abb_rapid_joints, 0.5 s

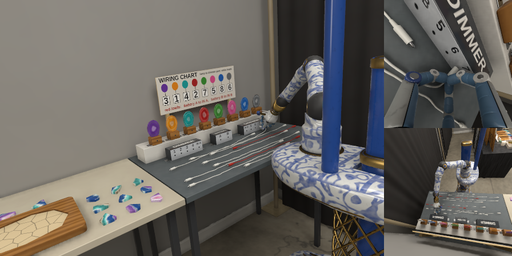R joints 56 61 29 82 16 10 0, 653 -335 844, 65 -2 -76, 34 -88 32, 0, tips 0 -8 133, 4 4 130, -8 7 134. Torso joints 543. Base. Camera -492 943 1347, 81 -52 -26, -56 -82 -11
MoveAbsJ [56.0,61.4,29.3,82.0,15.9,10.0,-0.3], vmax, fine, tool0;
g_MoveTo 0.2;
Set_thumb [0.0,-8.2,133.3];
Set_index [4.4,3.5,130.1];
Set_middle [-7.9,6.8,133.9];
Set_torso [542.9];
Set_base [0.0,0.0,0.0];

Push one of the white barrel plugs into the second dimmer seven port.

MoveAbsJ [55.4,61.8,29.0,81.2,16.0,10.1,0.0], vmax, fine, tool0;
g_MoveTo 10.6;
Set_thumb [0.0,8.8,118.3];
Set_index [-11.7,-6.5,113.1];
Set_middle [13.0,-7.2,110.8];
Set_base [0.1,0.0,0.0];
